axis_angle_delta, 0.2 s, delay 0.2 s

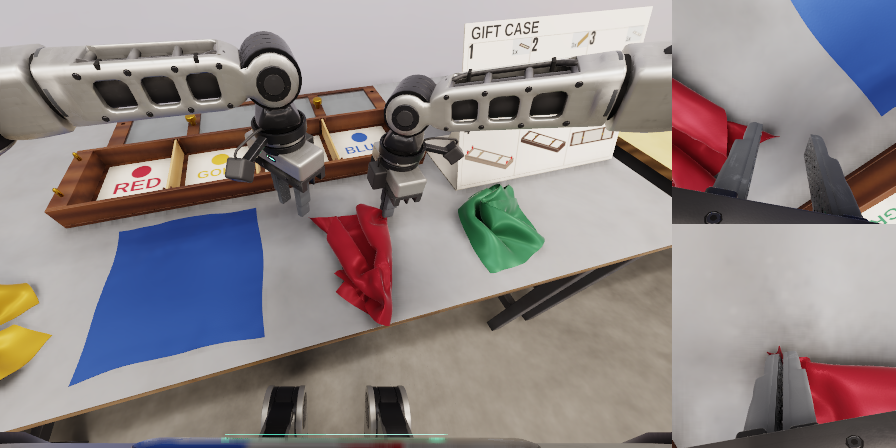R 455 -99 24, 0 1 -100, -97 -26 0, 2. L 423 73 80, 0 0 -100, 64 76 0, 36. Base. Head 0 52. Camera 115 0 413, 61 0 -79, 0 -100 0

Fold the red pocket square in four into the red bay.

right position: 0.9 -3.3 0.5; rotation: -0.35 -0.15 0.92 0.1; gripper: 0.1
left position: 0.0 0.0 0.0
head: 0.2 0.0
